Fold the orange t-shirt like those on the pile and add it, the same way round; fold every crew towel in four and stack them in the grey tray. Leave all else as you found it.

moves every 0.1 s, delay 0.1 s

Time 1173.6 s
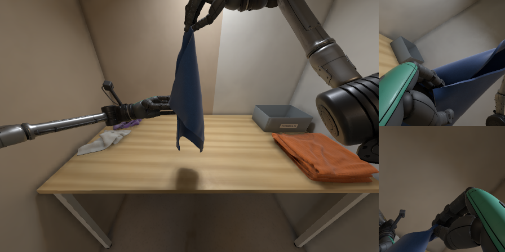C531 R501488357436577507424436508000t516543623i522551626m505547625r487547622l472549609e568519294 L485540350585483450449500414026t515474625i521432626m504432626r487432621l472430609e397535278 E500524

hold
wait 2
L500499501t500494500i500506500m500506500r500504500l500505500
L501499502
L501499502t500494500i500507500m500506500r500505500l500505500
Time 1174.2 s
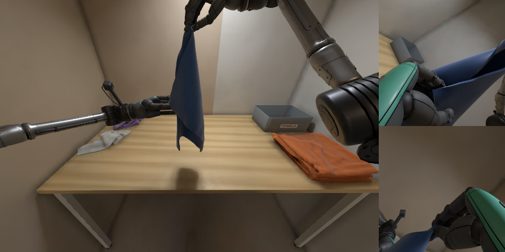C531 R501488357436577507424436508000t516543623i522551626m505547625r487547622l472549609e568519294 L485540350585483450449500414021t515471625i521435626m504435626r487434621l472432609e397535278 E500524

L502500502t500495500i500507500m500506500r500505500l500506500
L501499502t500495500i500507500m500506500l500506500
L501499502t500495499i500507499m500506499r500505500l500506500
L501499502t500494499i500507499m500506499r500505500l500506500
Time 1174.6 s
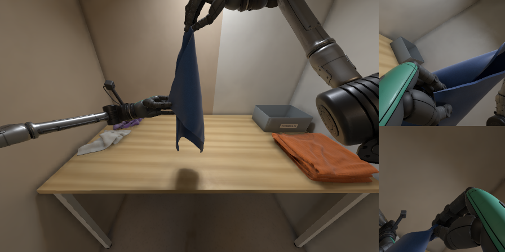C531 R501488357436577507424436508000t516543623i522551626m505547625r487547622l472549609e568519294 L485540351585483450449500414008t515465625i521443626m504442626r487439621l472438609e398535279 E500524

L501500502t500495500i500506500m500506500r500505500l500506500
Li500505499m500505500r500505500l500506500
Lt500494500i500506499m500506500r500505500l500506500
Lt500495499i499503499m500502499r500506500l500505500
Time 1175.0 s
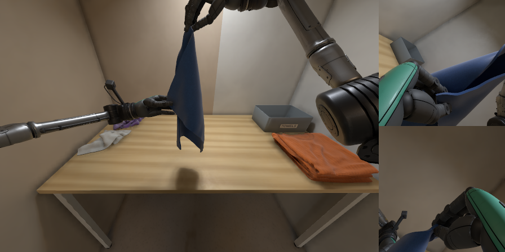C531 R501488357436577507424436508000t516543623i522551626m505547625r487547622l472549609e568519294 L485540352585483450449500414001t515463626i522448626m504447626r487446622l472447610e399535280 E500524

Lt502478492i498512496m500506497r500507500
Lt504462481i497521490m501511493
Lt507453472i497527486m502515492
Lt507454472
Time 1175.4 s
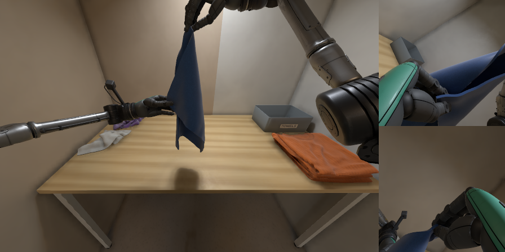C531 R501488357436577507424436508000t516543623i522551626m505547625r487547622l472549609e568519294 L486540352585483450449500414000t515461625i521448626m503448626r487453622l472451610e399535280 E500524

hold
Li496527486
hold
hold
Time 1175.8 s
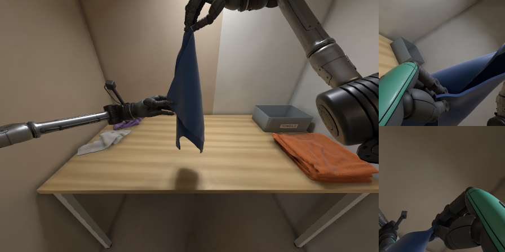C531 R501488357436577507424436508000t516543623i522551626m505547625r487547622l472549609e568519294 L486540352585483450449500414000t515460625i522448626m502451625r487453622l472451610e399535280 E500524

Lt506455473
hold
hold
hold
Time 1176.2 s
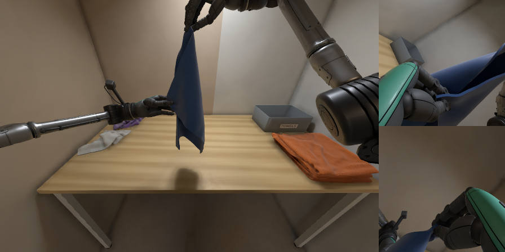C531 R501488357436577507424436508000t516543623i522551626m505547625r487547622l472549609e568519294 L486540352585483450449500414000t515460625i522448626m502451625r487453622l472451610e399535280 E500524

hold
hold
hold
hold
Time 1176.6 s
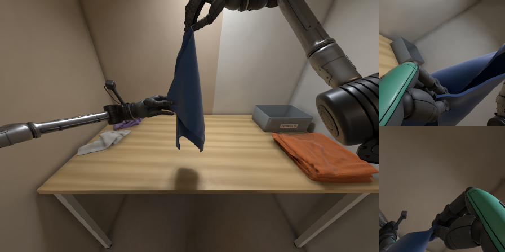C531 R501488357436577507424436508000t516543623i522551626m505547625r487547622l472549609e568519294 L486540352585483450449500414000t515460625i522448626m502451625r487453622l472451610e399535280 E500524

R502501499500501500500 L499498499502498500500
R503502499500502500500 L498498499504496499500
R504503499500503500500 L496497499506494499500
R504503498499504500500 L496498499506494500500
R504503498499504500500 L496498499507493500500
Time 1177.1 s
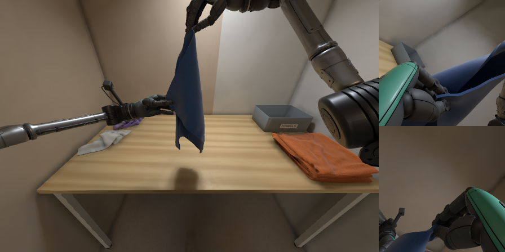C531 R502489357436577508424436510000t516543623i522551626m505547625r487547622l472549609e571521294 L485539352587484453453505412000t515460625i522448626m502451625r487453622l472451610e397536278 E500524

R504503499500504500500 L496498498507493499500
R504503499500505500500 L495498498507492499500
R505503498500505499500 L494497499507492500500
R505504498500505499500 L495497499507491501500
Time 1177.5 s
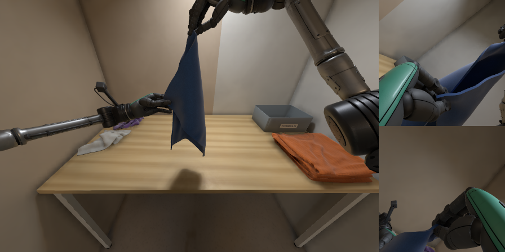C531 R503490357437577512425436515000t516543623i522551626m505547625r487547622l472549609e575525293 L483539351591488461463514408000t515460625i522448626m502451625r487453622l472451610e393537274 E500524

R505504498500505500500 L496497498508491501500
R505504498499506500500 L495498498508491501500
R505505498499506500500 L494497498508491501500
R506504498500506500500 L494497498507490502500
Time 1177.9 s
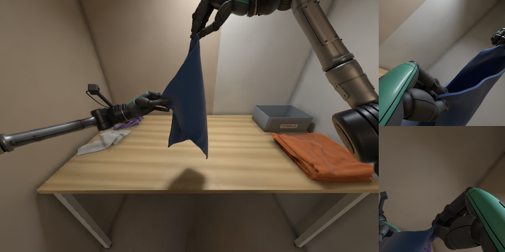C531 R505492356439577516425437521000t516543623i522551626m505547625r487547622l472549609e580528293 L481538352596493472474523406000t516459625i522448626m502451625r487453622l472451610e389539270 E500524

R506505498500506500500 L494496498507490502500
R505505497500507499500 L495496498507490503500
R505505497499507499500 L495497498507490503500
R505506498499507499500 L495496498507490504500
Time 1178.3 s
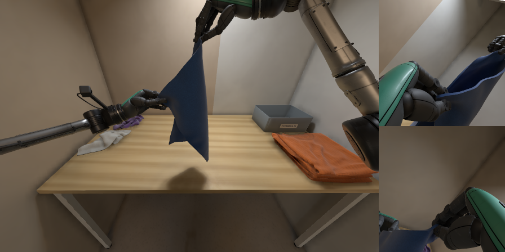C531 R508494356441578522427437528000t516543623i522551626m505547625r487547622l472549609e586531291 L479537351599499485487532406000t516459625i522448626m502451625r487453622l472451610e386540265 E500524

R505506498499507500500 L495496498507489504500
R505506498500507500500 L495495498507489505500
R506506498500507500500 L495496497506490506500
R506506498500507499500 L496495497506490506500
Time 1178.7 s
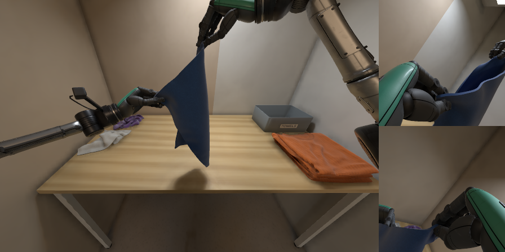C531 R510497355444578527430438536000t516543623i523551626m505547625r487547622l472549609e591533289 L477536351600506501498541409000t516459625i522447626m502451625r487453622l472451610e382543260 E500524

R505507497499507499500e513501492 L496495498506490507500
R504507497499508499500e514500491 L496495498506490507500
R505506497500508500500 L495494498505491508500
R505507498500507500500 L496495498504491508500
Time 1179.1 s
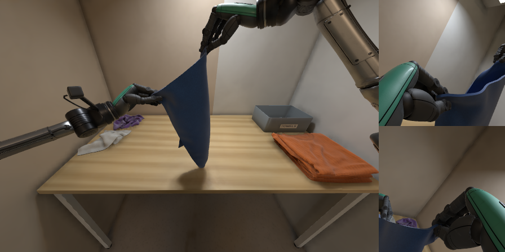C531 R512500355448579532434439543000t516543623i523551626m505547625r487547622l472549609e596534286 L475534351598515516507549413000t516459625i522447626m502451625r487453622l472451610e380545256 E500524

R504506498500507500500 L496493499505491509500
R504507498499508499500 L497495499504491510500
R504507497499508499500 L497494498504491510500
R504507497500507499500 L497494498503492510500e500509497
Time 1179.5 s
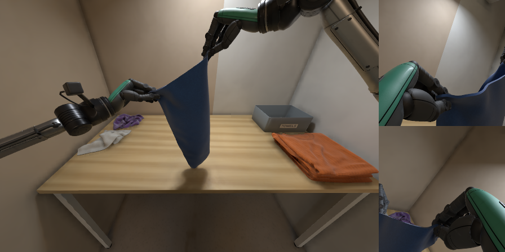C531 R514503354452579537439439550000t516543623i523551626m505547625r487547622l472549609e600535283 L474533351592526529510555417000t516459625i522447626m502451625r487453622l472451610e379548253 E500524

R504507497500507500500 L497494499503492510500
R504508498500508500500 L497493499503493511500
R504508498499508499500 L497494499503493512500
R504508498499507499500 L498493499502494512500
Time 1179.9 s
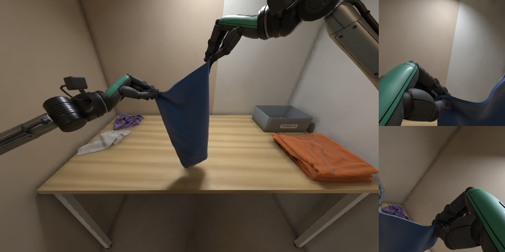C531 R516507354456580542444439557000t516543623i523552626m505547625r487547622l472549609e604536280 L472531351584538540511560421000t516459625i522447626m502451625r487453622l472451610e379551253 E500524

R503507498500507499500 L498493499502495512500m503512493
R503508498500507499500 L499493498501495512500
R503507498499507500500 L499494499501495512500
R503507498499507500500 L499493499501495512500i495529485
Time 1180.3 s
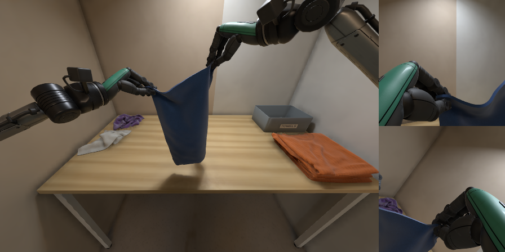C531 R517510353461580545449440562000t516543623i523552626m505547625r487547622l472549609e606536278 L471529351574548547507564423000t516459625i522447626m504451626r487453622l472451610e379547253 E500524

R502507498500507499500 L499494499501496513500
R502508498500507499500 L499494499501497513500
R502507498499507500500 L499494499500497513500
R502507498499506500500 L500493500500497512500
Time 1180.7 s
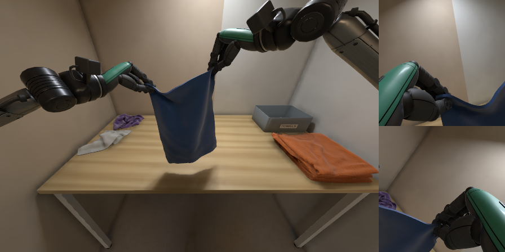C531 R519513352466581548454441567000t516543623i523552626m505547625r487547622l472549609e607536277 L470527351561560552500565424000t517459625i523447627m506450626r487453622l472451610e380544256 E500524

R502507498500506499500 L500494500500497512500
R502507498500506499500 L500494500500498512500
R502507499500506499500e502497498 L500495499500498512500
R501507499499506500500 L500495500500498511500
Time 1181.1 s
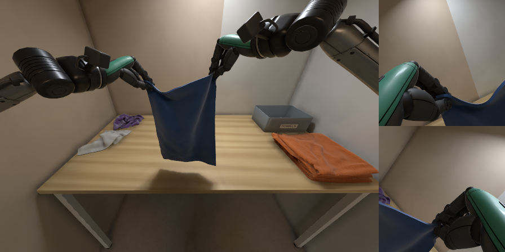C531 R520516352471581551460441571000t516543623i523552626m505547625r487547622l472549609e608537277 L469526351548569554491565424000t517458625i523447627m506450626r487453622l472451610e382542259 E500524

R501505498499506500500 L500495500499499511500e505489508
R501505498500505499500 L500494500499499510500e504490507
R501505498500504499500 L500494499500499510500
R501506499500504500500 L501496499500499510500
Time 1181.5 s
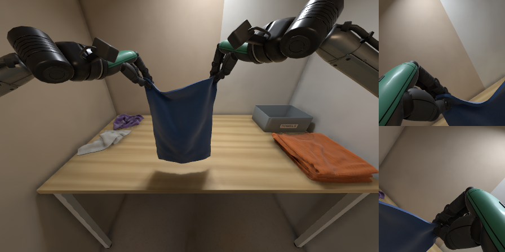C531 R520519351476582553467442574000t516543623i523552626m505547625r487547622l472549609e608536276 L468523351533577554482562424000t517458625i523447627m506450626r487453622l472451610e384538262 E500524

R501504499500504500500 L500495500500500509500
R501505499499504500500 L500497500499500508500
R501504499499504500500 L500497500499500507500
R501502499
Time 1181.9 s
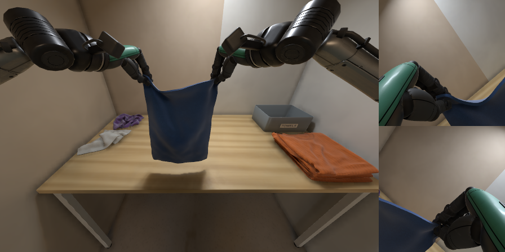C531 R521520351479582554470442576000t516543623i523552626m505547625r487547622l472549609e608536276 L468522351524580554475559423000t517458625i523447627m506450626r487453622l472451610e386536265 E500524

L500498499500500502500
hold
L500499499
hold
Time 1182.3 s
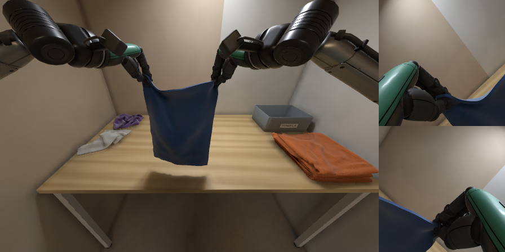C531 R521521351480582554472443577000t516543623i523552626m505547625r487547622l472549609e608536276 L468521351520582554472557423000t517458625i523447627m506450626r487453622l472451610e386535266 E500524

E500502
E500514
E500533
E500545
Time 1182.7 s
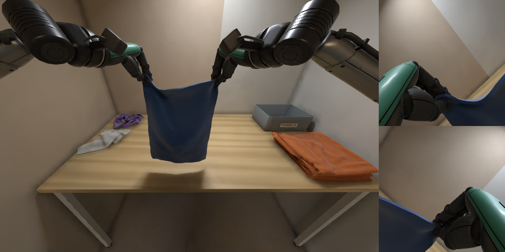C532 R521521351480582554472443577000t516543623i523552626m505547625r487547622l472549609e608536277 L468521351520582554472557423000t517458625i523447627m506450626r487453622l472451610e386535266 E500525

E500539
hold
hold
hold
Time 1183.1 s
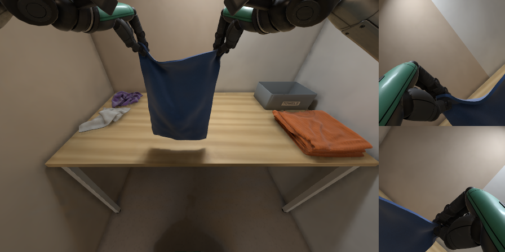C541 R521518352480582554472443577000t516543623i523552626m505547625r487547622l472549609e608532278 L468518352520582554472557423000t517458625i523447627m506450626r487453622l472451610e386531267 E500534

hold
hold
hold
hold
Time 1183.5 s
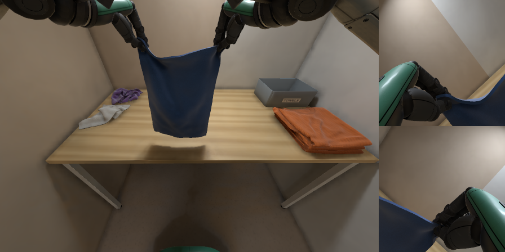C541 R521517352480582554472443577000t516543623i523552626m505547625r487547622l472549609e608532278 L468517352520582554472557423000t517458625i523447627m506450626r487453622l472451610e386531268 E500534

hold
hold
hold
hold
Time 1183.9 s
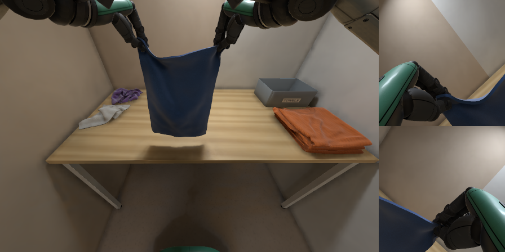C541 R521517352480582554472443577000t516543623i523552626m505547625r487547622l472549609e608532278 L468517352520582554472557423000t517458625i523447627m506450626r487453622l472451610e386531268 E500534

hold
hold
hold
hold
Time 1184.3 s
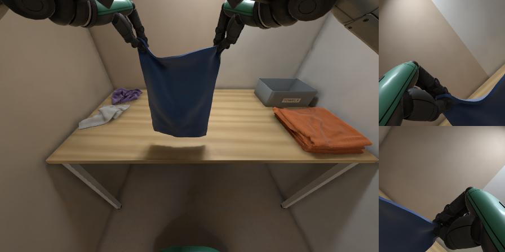C541 R521517352480582554472443577000t516543623i523552626m505547625r487547622l472549609e608532278 L468517352520582554472557423000t517458625i523447627m506450626r487453622l472451610e386531268 E500534

hold
hold
hold
hold
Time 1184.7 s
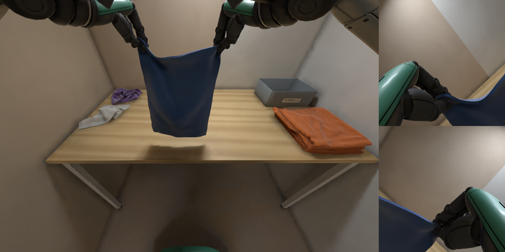C541 R521517352480582554472443577000t516543623i523552626m505547625r487547622l472549609e608532278 L468517352520582554472557423000t517458625i523447627m506450626r487453622l472451610e386531268 E500534

hold
hold
hold
hold
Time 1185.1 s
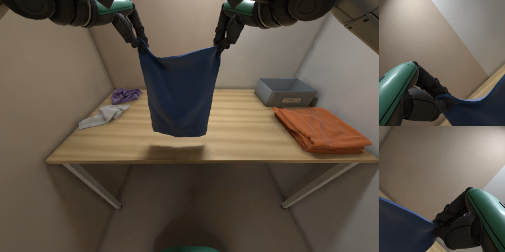C541 R521517352480582554472443577000t516543623i523552626m505547625r487547622l472549609e608532278 L468517352520582554472557423000t517458625i523447627m506450626r487453622l472451610e386531268 E500534

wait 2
R500501498 L500501499
R500501497 L500502497500500499500
R501503494 L500504494
R501504492 L500506492499500498500
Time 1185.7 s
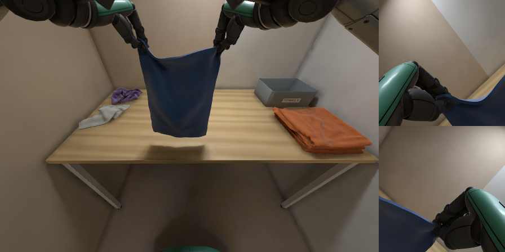C542 R521518352480582554472443577000t516543623i523552626m505547625r487547622l472549609e608532278 L468518352520582554472557423000t517458625i523447627m506450626r487453622l472451610e386531267 E500534

R502505489 L500509489499500497500
R502506487 L500510487499500497500
R502507487 L500511487498500497500
R501508487 L499511487498500497500
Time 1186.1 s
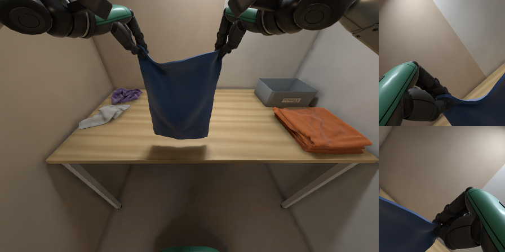C542 R522519348480582554472443577000t516543623i523552626m505547625r487547622l472549609e610533276 L468521348522582553474558423000t517458625i523447627m506450626r487453622l472451610e384533264 E500534

R501508487 L499512487499500497500
R501508487 L500512487499500497500
R501508487 L500512488
R501509488 L500512488499500498500
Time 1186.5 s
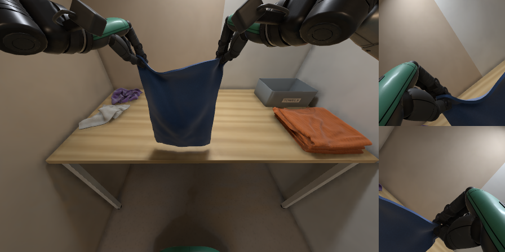C541 R522523342480582554472443577000t516543623i523552626m505547625r487547622l472549609e613535273 L468526342526581552477557421000t517458625i523447627m506450626r487453622l472451610e381534259 E500534

R501509488 L500513488499500498500
R501509489 L500513488499500498500
R500509490 L500511490499500498500
R500508491 L500509491
